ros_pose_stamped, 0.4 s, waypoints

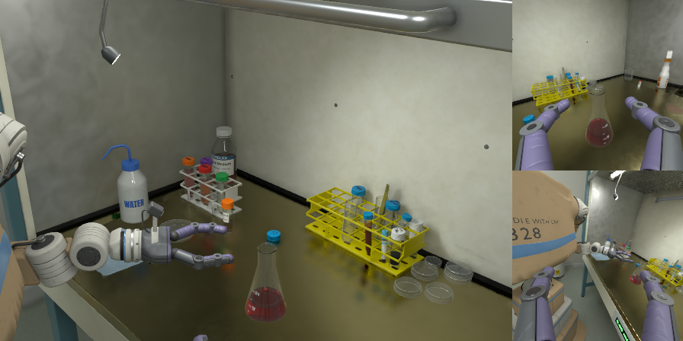R 333 -109 294, -37 92 -13, 92 39 11, 126, tips 0 -74 146, 0 74 147. L 391 345 161, 98 17 -7, 18 -98 0, 84, tips 0 51 146, 0 -51 147. Camera 457 -517 697, -1 91 -41, 100 1 1
right_pose: {position: {x: 0.3335, y: -0.1087, z: 0.2935}, orientation: {x: -0.384, y: -0.646, z: -0.399, w: 0.525}}
right_gripper: {position: 0.1261}
right_thumb: {thumb_x: 0.0000, thumb_y: -0.0744, thumb_z: 0.1461}
right_index: {index_x: 0.0000, index_y: 0.0736, index_z: 0.1467}
left_pose: {position: {x: 0.3911, y: 0.3448, z: 0.1614}, orientation: {x: -0.729, y: -0.064, z: -0.679, w: 0.060}}
left_gripper: {position: 0.0845}
left_thumb: {thumb_x: 0.0000, thumb_y: 0.0505, thumb_z: 0.1461}
left_index: {index_x: 0.0000, index_y: -0.0506, index_z: 0.1465}

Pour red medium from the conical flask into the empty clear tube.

right_pose: {position: {x: 0.3335, y: -0.1079, z: 0.2547}, orientation: {x: -0.384, y: -0.646, z: -0.399, w: 0.525}}
left_pose: {position: {x: 0.3911, y: 0.3447, z: 0.1236}, orientation: {x: -0.728, y: -0.064, z: -0.680, w: 0.060}}
left_gripper: {position: 0.0848}
left_thumb: {thumb_x: 0.0000, thumb_y: 0.0507, thumb_z: 0.1461}
left_index: {index_x: 0.0000, index_y: -0.0507, index_z: 0.1462}
